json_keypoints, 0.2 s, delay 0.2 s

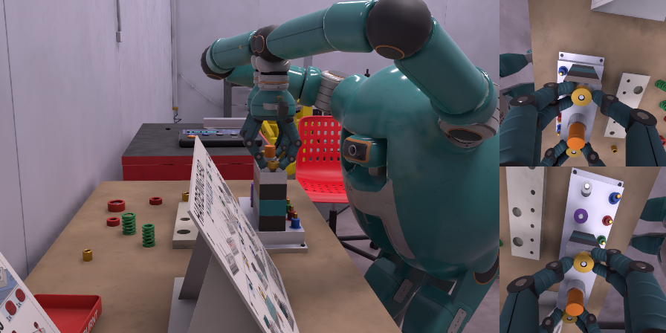R 364 -66 186, -1 0 -100, -100 7 1, 24, tips 0 -22 144, 12 19 146, -12 20 146. L 401 38 186, -1 0 -100, 96 -27 -1, 23, tips 0 20 144, 12 -19 145, -12 -20 146. Base. Camera 876 960 414, -41 -89 -22, -91 41 1
{"right": {"points": [364.8, -66.0, 306.5, 385.8, -68.0, 186.3, 341.9, -64.7, 186.7], "thumb": [0.0, -21.6, 144.0], "index": [11.5, 19.1, 146.2], "middle": [-11.5, 19.8, 146.4]}, "left": {"points": [402.4, 37.8, 305.8, 422.0, 31.9, 185.6, 380.8, 43.3, 186.0], "thumb": [0.0, 20.4, 144.3], "index": [11.5, -19.3, 145.0], "middle": [-11.5, -19.7, 146.2]}, "base": [0.0, 0.0, 0.000]}

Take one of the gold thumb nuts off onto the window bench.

{"right": {"points": [364.1, -66.1, 306.8, 376.8, -85.1, 186.8, 349.0, -48.1, 186.9], "thumb": [0.0, -22.9, 144.8], "index": [11.5, 21.1, 146.2], "middle": [-11.5, 20.8, 146.4]}, "left": {"points": [402.4, 37.1, 305.3, 410.2, 18.2, 185.4, 392.8, 54.9, 185.3], "thumb": [0.0, 18.9, 144.1], "index": [11.5, -18.5, 145.5], "middle": [-11.5, -17.8, 145.2]}, "base": [0.0, 0.1, 0.000]}
